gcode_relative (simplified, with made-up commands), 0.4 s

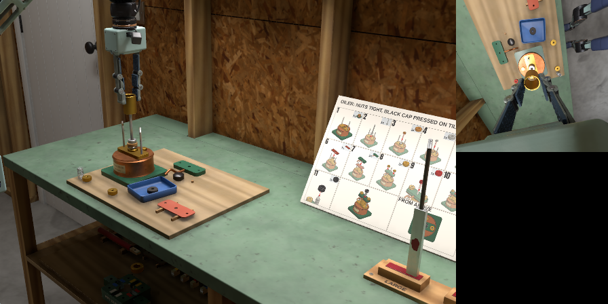R 555 102 254, -1 1 -100, -100 0 1, 37. Base. Camera -305 -1131 650, 66 66 -36, 70 -71 0

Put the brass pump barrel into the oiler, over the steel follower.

G91 G1 X0.1 Y-0.1 Z-56.1 A0.0 B0.0 C0.0 S1.4
